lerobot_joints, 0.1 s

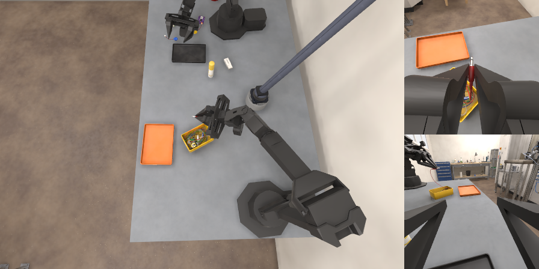R joints 4 3 150 110 76 23, 340 -262 144, 34 94 -6, 94 -34 4, 66. L joints 73 -6 122 124 -43 85, 285 125 166, 68 -30 -66, -40 -92 0, 6. Camera 316 414 847, -5 -31 -95, -99 11 2
{"right_j1.pos": 4.4, "right_j2.pos": 3.2, "right_j3.pos": 149.9, "right_j4.pos": 110.4, "right_j5.pos": 76.2, "right_j6.pos": 22.9, "right_grip.pos": 100, "left_j1.pos": 73.2, "left_j2.pos": -6.4, "left_j3.pos": 122.4, "left_j4.pos": 123.9, "left_j5.pos": -43.0, "left_j6.pos": 85.2, "left_grip.pos": 10}

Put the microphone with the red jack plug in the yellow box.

{"right_j1.pos": 4.4, "right_j2.pos": 3.2, "right_j3.pos": 149.9, "right_j4.pos": 110.4, "right_j5.pos": 76.2, "right_j6.pos": 22.9, "right_grip.pos": 100, "left_j1.pos": 71.1, "left_j2.pos": -4.3, "left_j3.pos": 122.6, "left_j4.pos": 125.3, "left_j5.pos": -41.1, "left_j6.pos": 84.3, "left_grip.pos": 3}
